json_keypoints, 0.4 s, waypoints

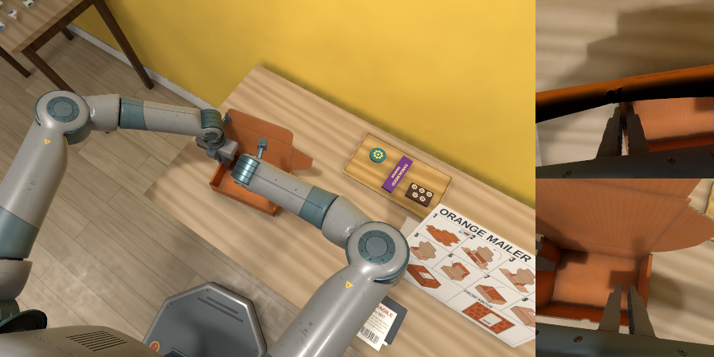R 649 -66 129, 29 -1 -96, 0 -100 1, 12. L 679 120 52, -1 0 -100, 0 -100 0, 9. Base. Camera 347 -247 1042, 32 19 -93, 42 -91 -4
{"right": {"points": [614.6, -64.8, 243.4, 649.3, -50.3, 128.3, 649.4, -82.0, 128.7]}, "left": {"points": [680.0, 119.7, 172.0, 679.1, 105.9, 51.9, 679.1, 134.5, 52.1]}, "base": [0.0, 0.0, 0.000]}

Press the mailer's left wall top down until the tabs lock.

{"right": {"points": [532.4, 47.1, 225.2, 605.2, 62.3, 130.5, 605.9, 42.3, 129.9]}, "left": {"points": [680.2, 120.9, 171.8, 679.3, 111.0, 51.8, 679.3, 131.0, 51.9]}, "base": [0.0, 0.1, 0.000]}
